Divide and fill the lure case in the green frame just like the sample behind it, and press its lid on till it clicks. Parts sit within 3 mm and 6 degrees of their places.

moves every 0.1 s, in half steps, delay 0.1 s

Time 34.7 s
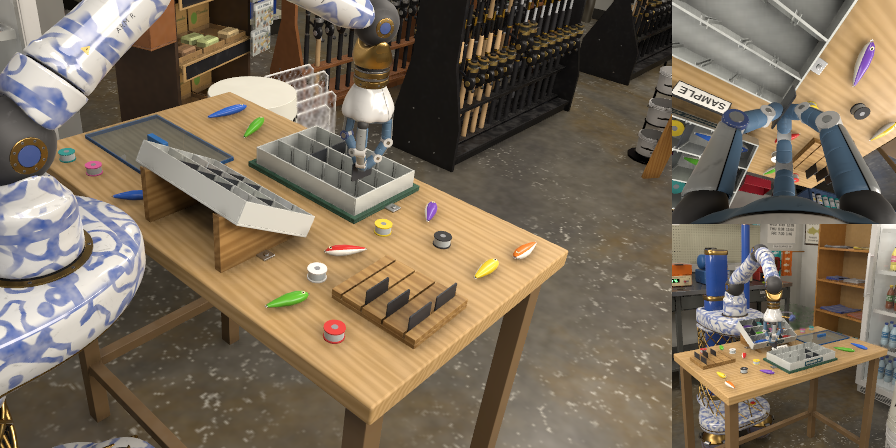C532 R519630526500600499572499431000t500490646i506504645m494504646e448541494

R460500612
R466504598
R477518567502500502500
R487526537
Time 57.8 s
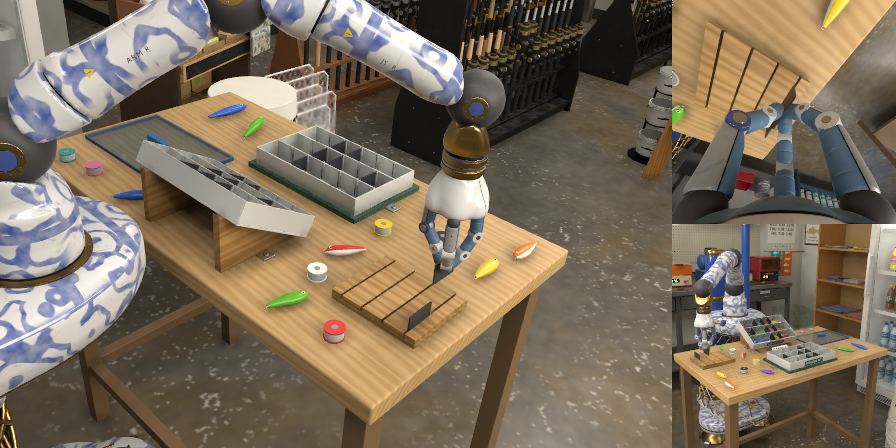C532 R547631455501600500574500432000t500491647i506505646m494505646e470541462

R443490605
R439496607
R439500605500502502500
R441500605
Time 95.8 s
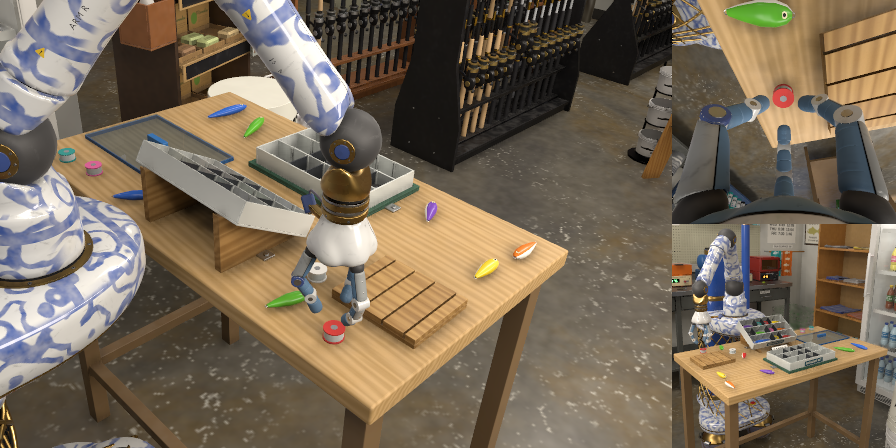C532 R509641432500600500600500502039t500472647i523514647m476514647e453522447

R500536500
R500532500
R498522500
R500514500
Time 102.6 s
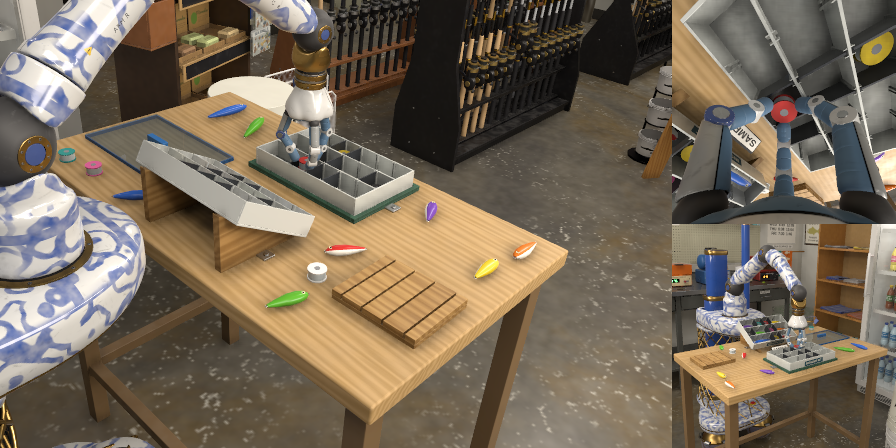C532 R495641545500600500597500477032t500476646i521512647m479512646e442539498

Rt500497501i502501500m498501500
Rt500499501
hold
hold
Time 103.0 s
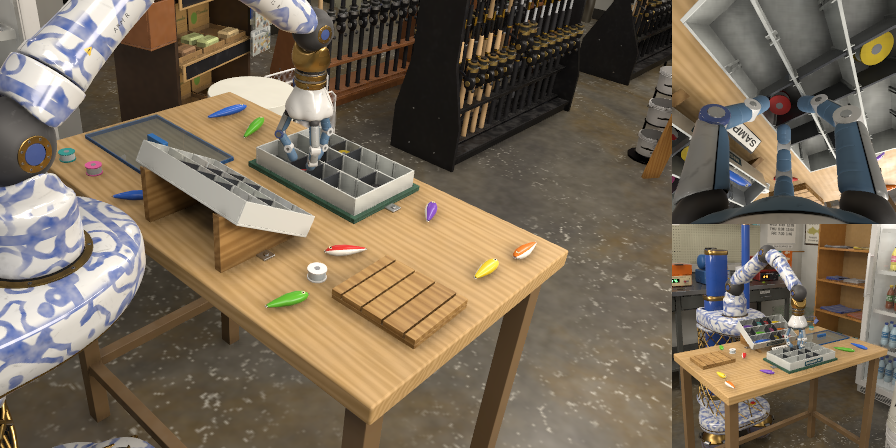C532 R495641545500600500597500477037t500473647i523513647m477513646e442539498

hold
R500496500
R500494500
R500492500
R500492500
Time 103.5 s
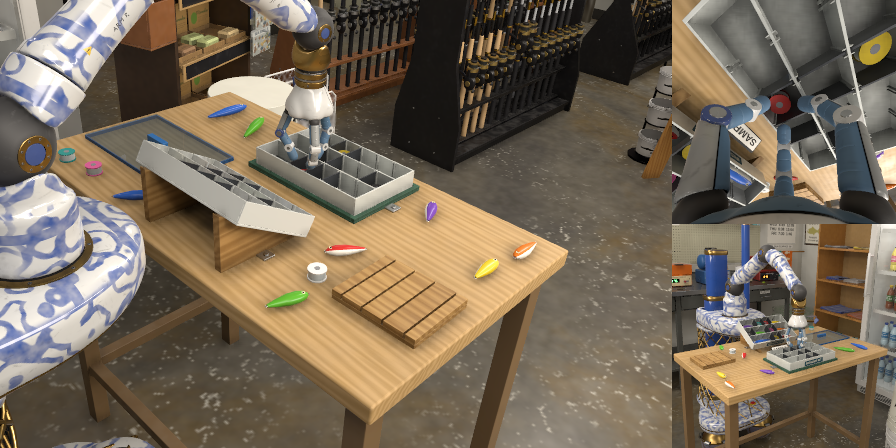C532 R495640545500600500597500477037t500473647i523514647m477513646e441539498

R500490500
R500490500
hold
hold
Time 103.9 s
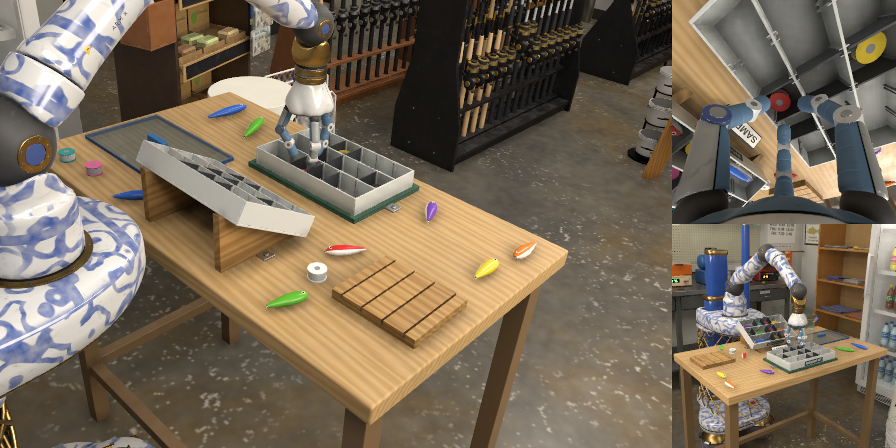C532 R495639545500600500597500477037t500473647i523514647m477513646e441538497

hold
Rt500506501i497498499m503498500
Rt500514496
Rt500519491
Rt500518490i499499500
Rt500517488
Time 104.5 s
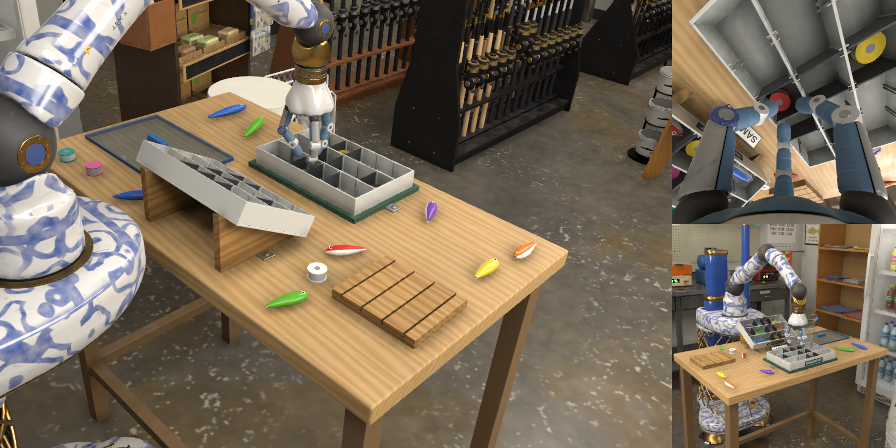C532 R495639545500600500597500477020t500493639i520512646m480511646e441538497

Rt500515488
Rt500513489
Rt500511491
Rt500509493
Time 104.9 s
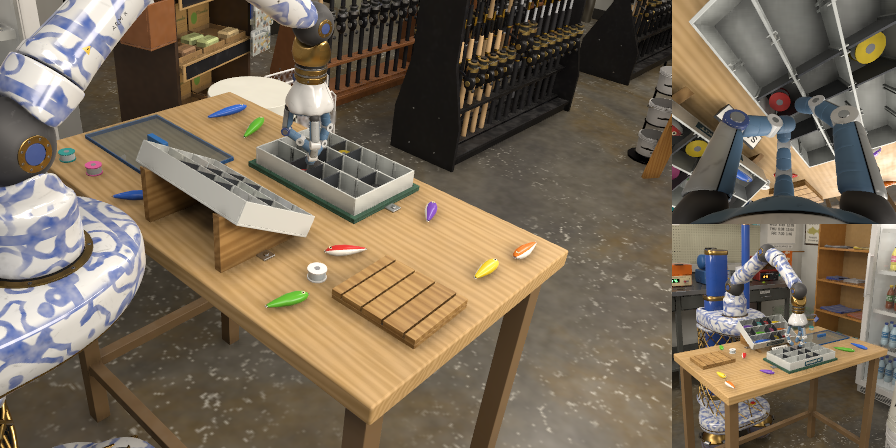C532 R495639545500600500597500477022t500511626i520512647m480511646e441538497

Rt500510487
Rt500510489
Rt500510489
R501498496t500506491
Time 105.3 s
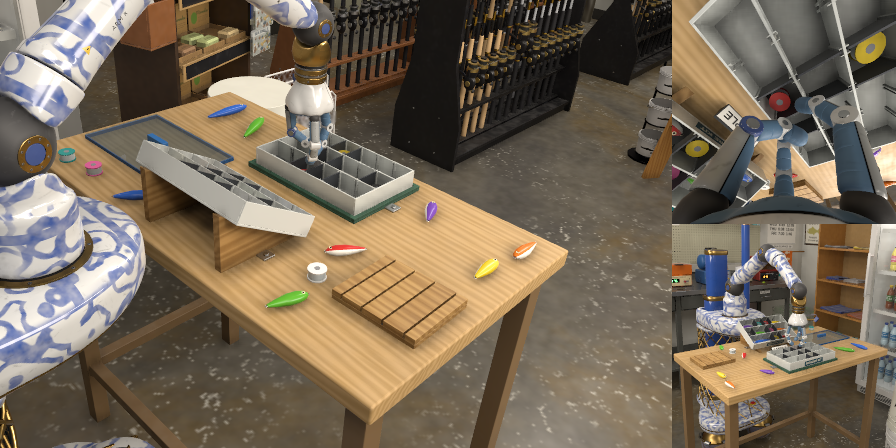C532 R495639545500600500597500477030t500523612i520512647m480511646e441538497

R507490481500498500500t500503494
R514482459500494500500t500501496
R523486433500490500500t500501496
R532494412500486500500t500501496
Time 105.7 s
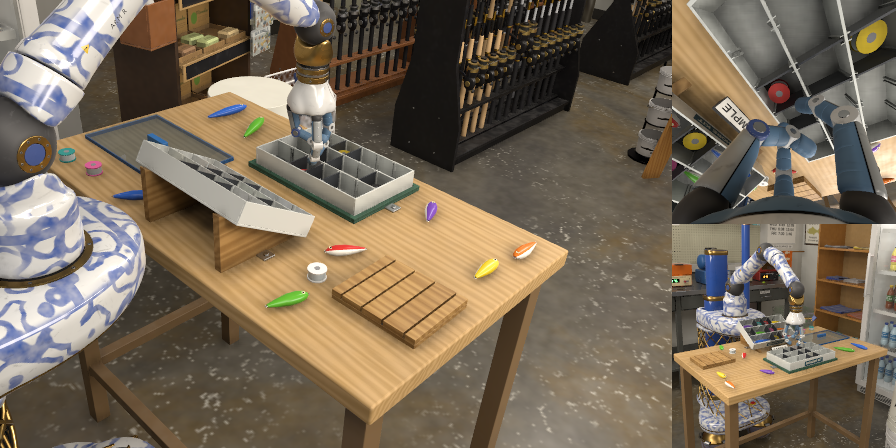C532 R497636539501600500598500480032t500527606i520512647m480511646e442534493

R538500398500482498500t500501496
R539500392498478498500t500500496
R539500390498476498500t500500497
R541500391498476498500t500500499
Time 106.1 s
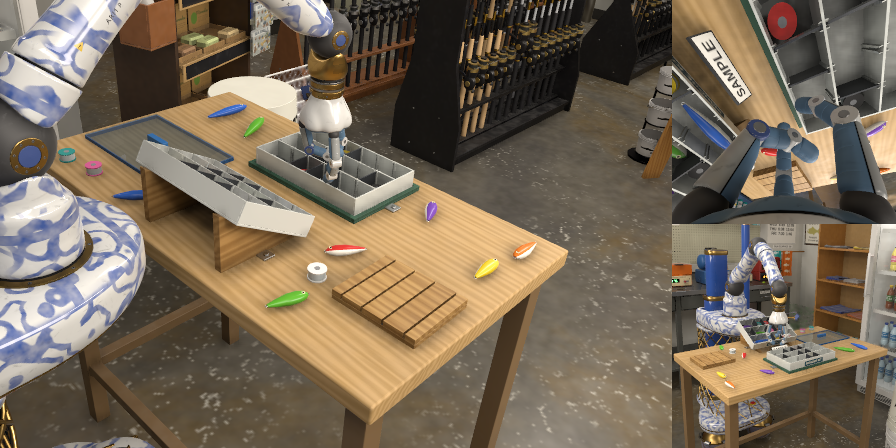C532 R506636515502600501600498496033t500527600i520512647m480511646e446528482

R542498389500478498500
R539502392498480498500t500501501
R535510404498482498500t500501502
R529522421498486498500t500501502
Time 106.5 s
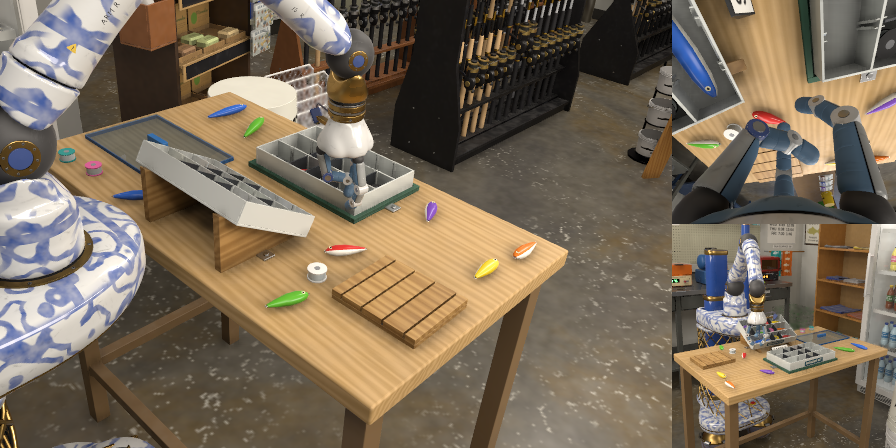C532 R514637492503600501599497511033t500528601i520512647m480511646e451526471

R519532450500492498500
R509536477500496500500
R503522494
hold
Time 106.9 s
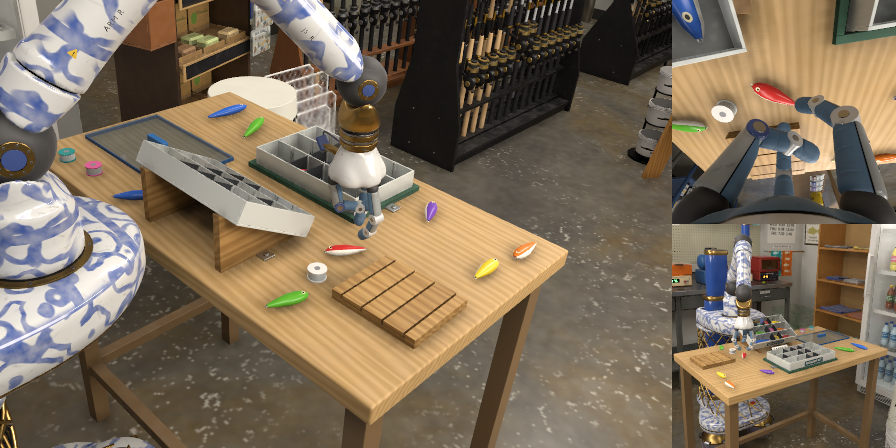C532 R517644485503600501599497516034t500529602i520512647m480511646e455528468

R500500500
R500500500
R500502500
R498518498500496500500
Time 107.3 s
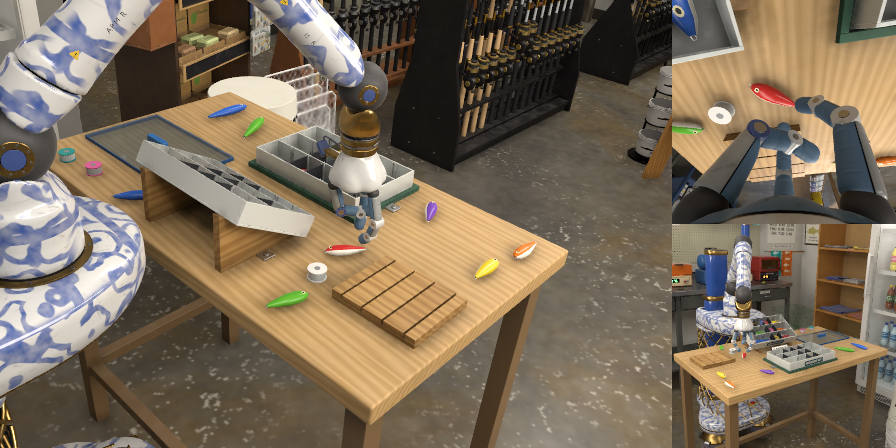C532 R517644485503600501599497515034t500529602i520512647m480511646e455528468

R498534498498492500500
R500536498
R500530500
R500522500
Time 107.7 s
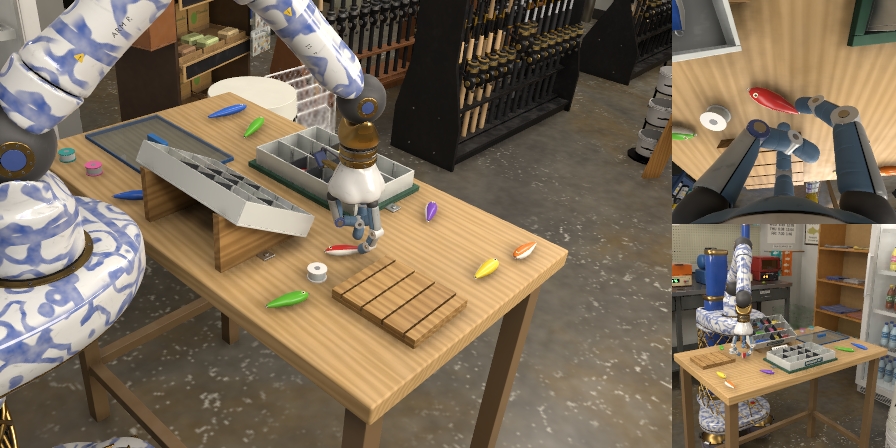C532 R517650485503600500598497519034t500529602i520512647m480511646e458532470

R500516500
R498508500
hold
Rm500501501
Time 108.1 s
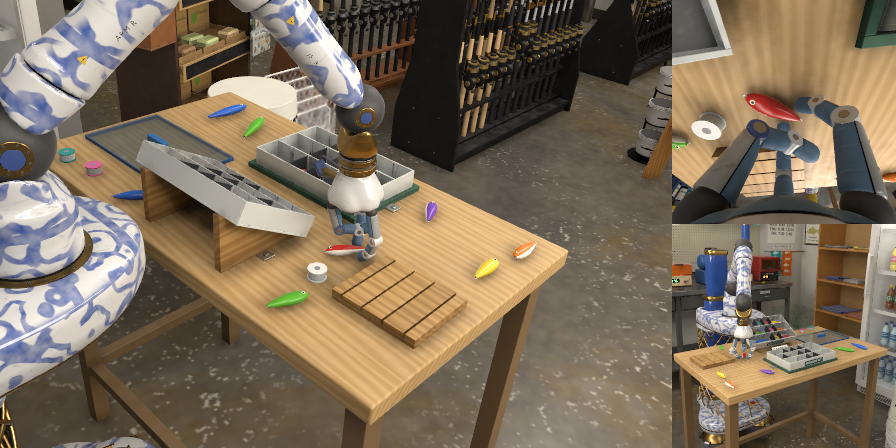C532 R517652485504600500598496519034t500529602i520512646m480511646e459532470

Rm501501501
hold
R500500500m502501501
R500498500
R500498502m501501501
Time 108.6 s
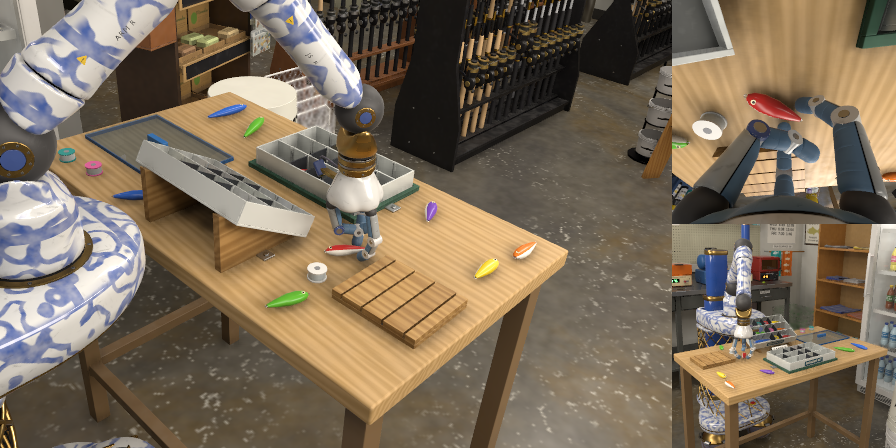C532 R517652485503600500598497519033t500529602i520512647m481511647e459532470

Rm500501500
Rm498500499
Rm497500499
Ri497498500m502497500
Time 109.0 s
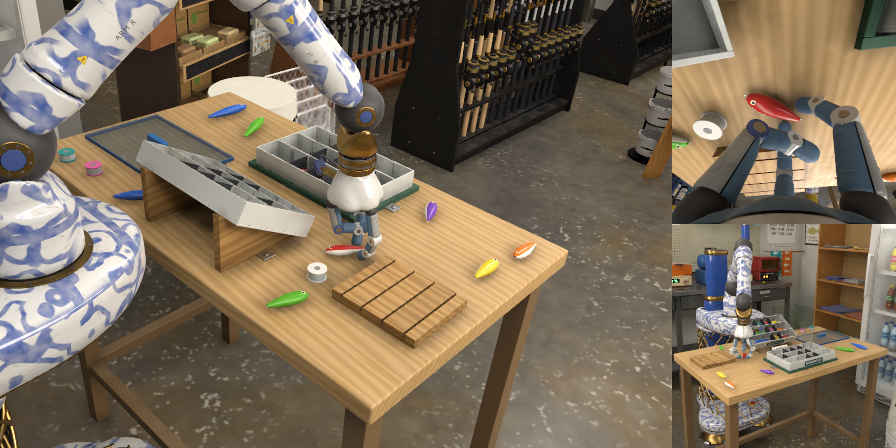C532 R517652485503600500598497519034t500529602i520512647m480512646e459532470

Rm503498501
hold
Ri497498500m503498500
Rm503499500
